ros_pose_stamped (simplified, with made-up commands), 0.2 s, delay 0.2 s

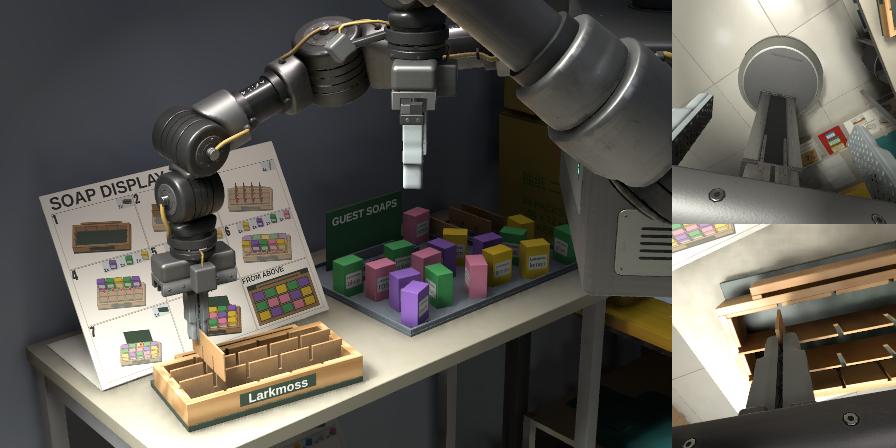R 633 -155 100, 1 0 -100, -81 -58 -1, 2. L 313 51 428, 0 0 -100, 0 -100 0, 110. Base. Camera 259 1253 821, 11 -92 -36, -99 -11 -2
right_pose: {position: {x: 0.6328, y: -0.1548, z: 0.0998}, orientation: {x: -0.890, y: 0.456, z: -0.006, w: 0.001}}
right_gripper: {position: 0.0017}
left_pose: {position: {x: 0.3130, y: 0.0510, z: 0.4277}, orientation: {x: 1.000, y: 0.001, z: 0.000, w: 0.000}}
left_gripper: {position: 0.1100}
base: {forward: 0.0000, left: 0.0000, turn_left: 0.000}

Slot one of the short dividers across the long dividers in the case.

right_pose: {position: {x: 0.6326, y: -0.1547, z: 0.0942}, orientation: {x: -0.890, y: 0.456, z: -0.006, w: 0.001}}
right_gripper: {position: 0.0000}
left_pose: {position: {x: 0.3129, y: 0.0508, z: 0.4278}, orientation: {x: 1.000, y: 0.001, z: 0.000, w: 0.000}}
